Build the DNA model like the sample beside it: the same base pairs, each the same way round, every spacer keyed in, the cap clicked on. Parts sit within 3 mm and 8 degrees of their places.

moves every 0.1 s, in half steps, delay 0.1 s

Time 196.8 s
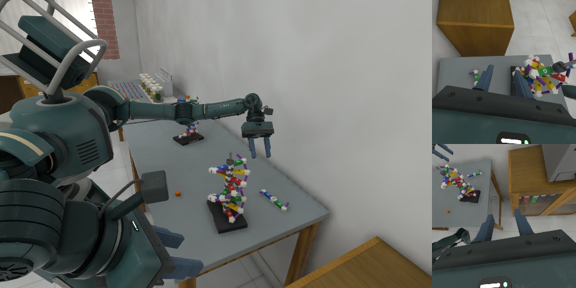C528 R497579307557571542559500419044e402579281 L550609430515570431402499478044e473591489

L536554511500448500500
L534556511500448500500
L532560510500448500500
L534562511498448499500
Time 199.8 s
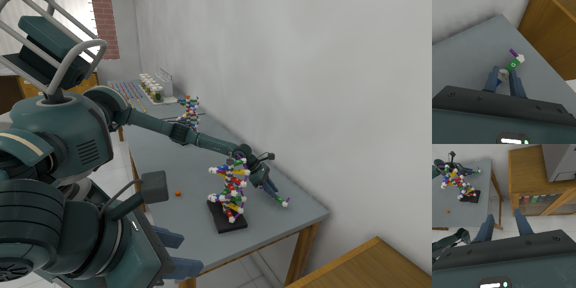C528 R497579307557571542559500419044e402579281 L570650437564571470457501410024e468609488

L475398483500544500500
L474410482500550500500
L470422480500550500500
L465432476500550500500
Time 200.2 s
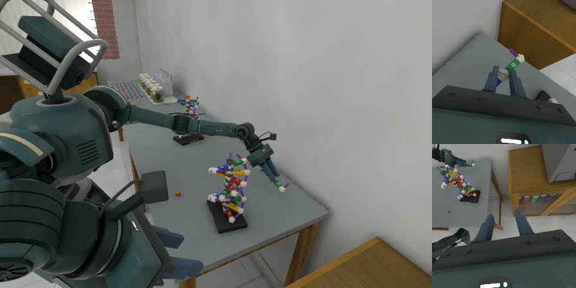C528 R497579307557571542559500419044e402579281 L566632433554571454434501425024e470603491

L459434474500550500500
L449430468500548500500
L437424461500546500500
L425418453500536500500
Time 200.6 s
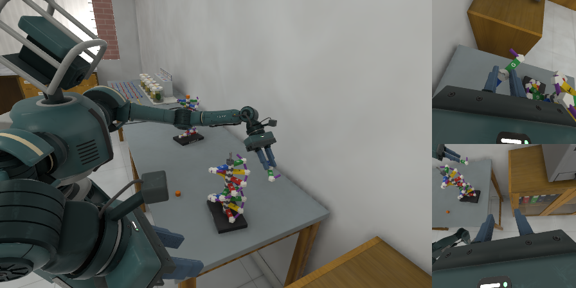C528 R497579307557571542559500419044e402579281 L557616427533570437412500453024e472596490

L422420451499524502500
L420424450
L420428450500504500500
L430440457e501490503
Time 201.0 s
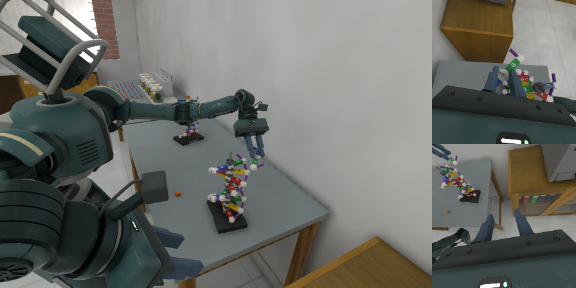C528 R497579307557571542559500419044e402579281 L541599417520570432404500471024e472591491

L442452465e503490495
L461468476
L474478485
L487490491
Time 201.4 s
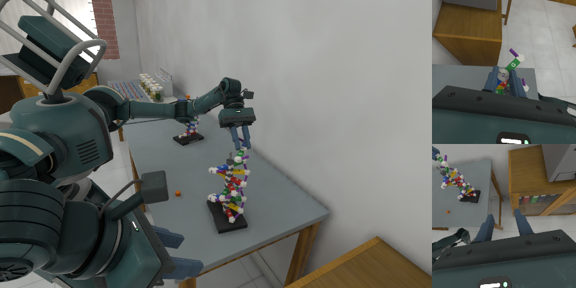C528 R497579307557571542559500419044e402579281 L529588409520570432404500472024e472589492

hold
hold
hold
hold
L488500514
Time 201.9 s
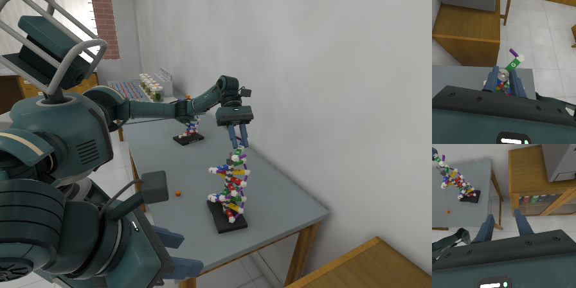C528 R497579307557571542559500419044e402579281 L527587408520570432404500472024e472588491

L475504526500502500500
L470512530500504500500
L473518525499506502500
L485520514
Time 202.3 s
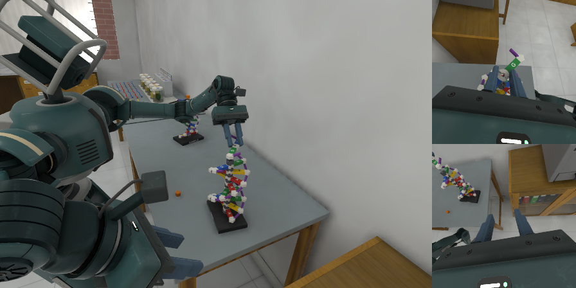C528 R497579307557571542559500419044e402579281 L522588412519570431404500473024e470592498

L497520505
L500524500
L500528500
L500532500
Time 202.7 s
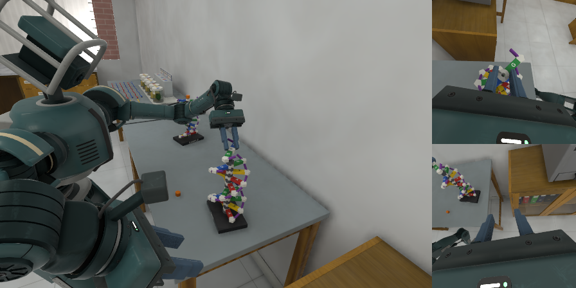C528 R497579307557571542559500419044e402579281 L521593414518570431403499475024e469594499

L500534500
L500528500
L500520500
hold
